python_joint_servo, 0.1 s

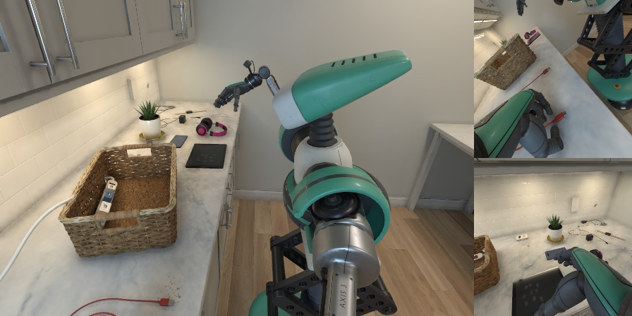R joints -11 61 74 116 85 -95 48, 370 -483 1148, 36 50 -79, 82 -58 1, 96, tips 15 -12 123, 21 106 124, 4 106 125, -13 107 122, -28 104 102. L joints 75 81 -67 72 126 -92 -95, 439 469 911, 0 -5 -100, -6 100 -5, 12, tips 17 -28 106, 17 -66 107, 6 -43 75, -10 -40 66, -22 -39 60. Torso joints 218. Base. Camera 233 655 1494, 7 -88 -47, -100 -8 1
right.servo_j([-0.186, 1.063, 1.297, 2.029, 1.489, -1.656, 0.838])
right.gripper.move(0.096)
right.move_thumb(0.015, -0.012, 0.123)
right.move_index(0.021, 0.106, 0.124)
right.move_middle(0.004, 0.106, 0.125)
right.move_ring(-0.013, 0.107, 0.122)
right.move_little(-0.028, 0.104, 0.102)
left.servo_j([1.314, 1.405, -1.177, 1.265, 2.204, -1.606, -1.658])
left.gripper.move(0.012)
left.move_thumb(0.017, -0.028, 0.106)
left.move_index(0.017, -0.066, 0.107)
left.move_middle(0.006, -0.043, 0.075)
left.move_ring(-0.010, -0.040, 0.066)
left.move_little(-0.022, -0.039, 0.060)
torso.move(0.218)
base.move(0.000, 0.000, 0.000)

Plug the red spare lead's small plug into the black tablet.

right.servo_j([-0.187, 1.065, 1.295, 2.030, 1.488, -1.655, 0.840])
left.servo_j([1.300, 1.402, -1.181, 1.262, 2.207, -1.592, -1.670])
left.move_thumb(0.017, -0.027, 0.106)
left.move_index(0.017, -0.066, 0.108)
left.move_ring(-0.010, -0.040, 0.067)
left.move_little(-0.021, -0.039, 0.060)
